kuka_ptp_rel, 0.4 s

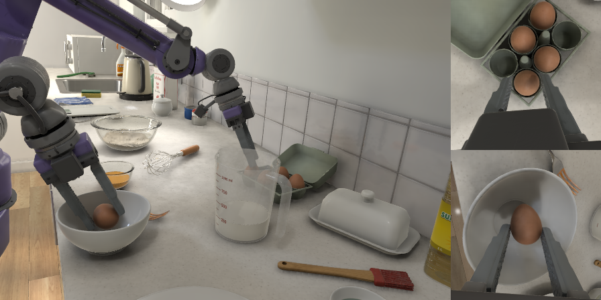R joints -31 -11 121 1 59 89, 315 43 59, 32 27 -91, 80 44 41, 41. L joints 24 18 112 15 61 -29, 535 376 72, 43 -1 -90, -2 -100 0, 40. Torso joints 300. Camera 579 -457 359, -13 94 -31, 99 15 6

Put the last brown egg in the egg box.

R: PTP_REL {A1 0.19, A2 -0.65, A3 -13.20, A4 5.53, A5 4.28, A6 -1.84}
R: GRIP(38.4)
L: PTP_REL {A1 -0.20, A2 -9.11, A3 -4.96, A4 0.52, A5 -1.09, A6 -8.46}
L: GRIP(44.1)
